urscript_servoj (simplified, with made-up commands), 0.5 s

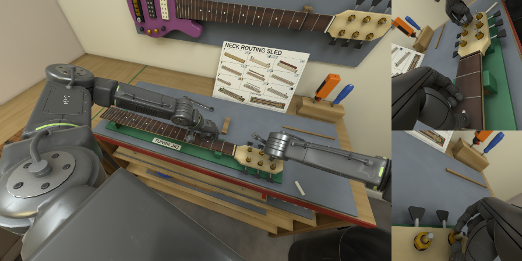R joints 85 17 -116 94 45 -77 117, 536 -53 62, 0 0 -100, 91 -41 0, 6, tips 9 26 91, 16 51 93, 6 38 53, -8 36 47, -18 35 43. L joints 78 66 -107 119 56 -33 24, 447 197 82, 0 0 -100, -73 68 -1, 20, tips 13 -24 105, 18 -56 106, 3 -56 105, -11 -56 102, -23 -58 92. Torso joints 853. Base. Head 33 52. Camera 114 42 616, 51 34 -79, 55 -84 0
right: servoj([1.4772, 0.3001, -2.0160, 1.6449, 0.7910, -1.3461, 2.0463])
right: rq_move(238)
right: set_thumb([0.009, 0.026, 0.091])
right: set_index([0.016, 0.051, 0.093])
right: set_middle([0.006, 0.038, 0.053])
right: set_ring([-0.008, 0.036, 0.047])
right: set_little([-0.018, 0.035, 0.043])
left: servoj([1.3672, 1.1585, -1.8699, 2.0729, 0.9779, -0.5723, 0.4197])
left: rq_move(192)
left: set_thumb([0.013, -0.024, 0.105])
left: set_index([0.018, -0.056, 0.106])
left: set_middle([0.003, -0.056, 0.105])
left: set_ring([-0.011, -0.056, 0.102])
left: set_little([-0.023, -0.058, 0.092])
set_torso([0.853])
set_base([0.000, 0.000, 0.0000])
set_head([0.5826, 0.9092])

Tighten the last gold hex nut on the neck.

right: servoj([1.4940, 0.2541, -2.0462, 1.6043, 0.8577, -1.3849, 2.1501])
right: rq_move(255)
right: set_thumb([0.020, 0.051, 0.073])
right: set_index([0.021, 0.026, 0.073])
right: set_ring([-0.009, 0.036, 0.046])
left: servoj([1.3496, 1.1520, -1.8750, 2.0575, 0.9563, -0.5586, 0.4281])
left: rq_move(187)
left: set_thumb([0.013, -0.022, 0.105])
left: set_index([0.018, -0.056, 0.105])
left: set_middle([0.003, -0.055, 0.105])
set_base([0.000, 0.000, -0.0004])
